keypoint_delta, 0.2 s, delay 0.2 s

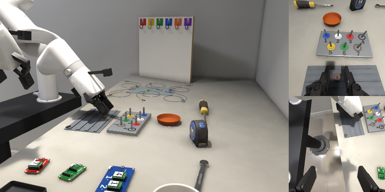R -344 147 655, 12 90 42, 92 6 -38, 89. L -142 286 857, 63 76 -16, -24 0 -97, 34. Camera 336, 0 28 96, 100 0 0

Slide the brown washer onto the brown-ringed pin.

R500500500 L497508501501501501500501501
